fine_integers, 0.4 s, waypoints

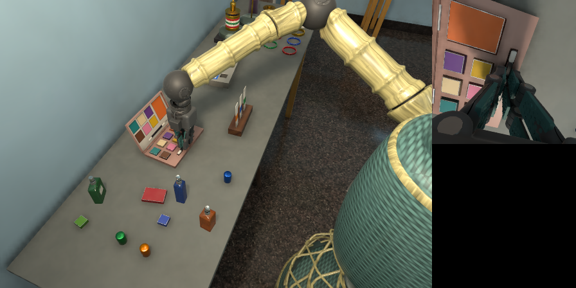R 705 175 33, 0 -1 -100, -96 -27 0, 7. Camera 150 632 795, 45 -50 -74, -74 -67 0
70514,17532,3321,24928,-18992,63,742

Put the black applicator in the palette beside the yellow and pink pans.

70557,17491,2403,24929,-19001,56,584
